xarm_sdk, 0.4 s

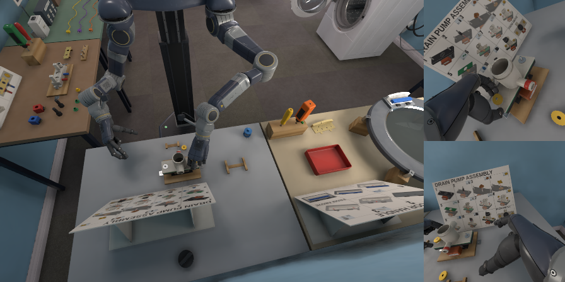R 488 -258 151, 28 68 -68, 93 -38 0, 96, tips 15 -12 123, 23 104 125, 7 106 125, -10 40 66, -21 39 60. L 582 4 84, 1 0 -100, -86 51 -1, 36, tips 16 -21 124, 24 -72 125, 7 -72 126, -10 -40 66, -22 -39 59. Base. Camera 939 -21 863, -49 13 -86, 21 98 3
right.set_servo_cartesian([487.6, -257.6, 150.5, -179.9, -47.1, 67.7])
right.set_gripper_position(850)
right.move_thumb(15.0, -12.2, 122.9)
right.move_index(23.4, 104.2, 124.8)
right.move_middle(6.5, 106.1, 125.3)
right.move_ring(-9.6, 40.4, 65.7)
right.move_little(-21.4, 39.2, 59.5)
left.set_servo_cartesian([582.4, 4.4, 83.9, -179.7, 0.3, -120.4])
left.set_gripper_position(317)
left.move_thumb(15.6, -21.4, 124.3)
left.move_index(23.9, -72.3, 125.2)
left.move_middle(6.7, -72.2, 125.5)
left.move_ring(-10.3, -39.7, 65.7)
left.move_little(-21.6, -39.4, 59.3)
base.move(0.0, 0.0, 0.0)

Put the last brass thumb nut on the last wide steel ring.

right.set_servo_cartesian([486.1, -235.8, 163.6, -179.7, -42.3, 70.9])
right.set_gripper_position(646)
right.move_thumb(15.0, 4.8, 124.9)
right.move_index(23.4, 92.2, 125.8)
right.move_middle(6.5, 92.8, 125.3)
right.move_ring(-9.7, 40.3, 65.5)
right.move_little(-21.2, 39.2, 59.5)
left.set_servo_cartesian([581.0, 3.7, 99.9, -179.9, -0.2, -121.2])
left.set_gripper_position(315)
left.move_thumb(16.1, -22.1, 124.1)
left.move_index(23.8, -72.7, 125.1)
left.move_middle(6.3, -72.8, 125.4)
left.move_ring(-10.4, -39.7, 65.9)
left.move_little(-20.9, -38.9, 59.4)
base.move(0.1, 0.0, 0.0)
